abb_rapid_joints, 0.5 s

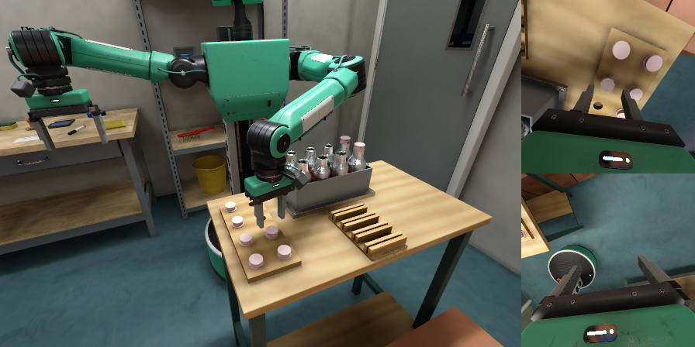R joints 5 105 -1 110 105 -89 19, 440 -536 257, 0 0 -100, 0 -100 0, 110. L joints 90 -4 -105 58 -82 77 -105, 668 -103 73, 1 0 -100, 25 -97 0, 52. Torso joints 585. Base. Camera 1134 -253 466, -85 23 -48, 28 96 -4
T_ROB_R: MoveAbsJ [5.4,105.0,-1.1,110.1,105.4,-89.0,19.2], vmax, fine, tool0;
T_ROB_R: g_MoveTo 110.0;
T_ROB_L: MoveAbsJ [90.3,-3.8,-105.0,57.6,-81.9,77.1,-105.1], vmax, fine, tool0;
T_ROB_L: g_MoveTo 52.0;
Set_torso [585.0];
Set_base [0.0,0.0,0.0];

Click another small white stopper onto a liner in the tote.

T_ROB_R: MoveAbsJ [5.4,104.9,-1.1,110.1,105.4,-89.0,19.2], vmax, fine, tool0;
T_ROB_L: MoveAbsJ [87.2,-4.4,-106.4,55.8,-83.5,74.7,-105.8], vmax, fine, tool0;
